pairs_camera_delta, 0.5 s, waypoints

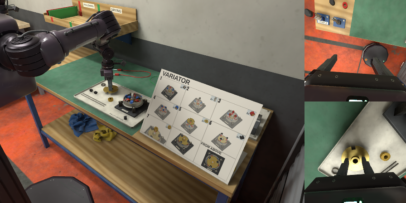R -243 -87 1251, 0 83 55, 16 55 -82, 39. L -795 -352 1202, 0 83 55, 86 29 -43, 110. Base. Camera 661, 0 -83 -56

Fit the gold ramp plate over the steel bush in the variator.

R: position x=+1 y=+1 z=+0 rotation rx=-0.1 ry=+0.0 rz=+0.0 grip=-37 | L: position x=+0 y=+0 z=+0 | base forward=+0 left=+0 turn_left=+0.0
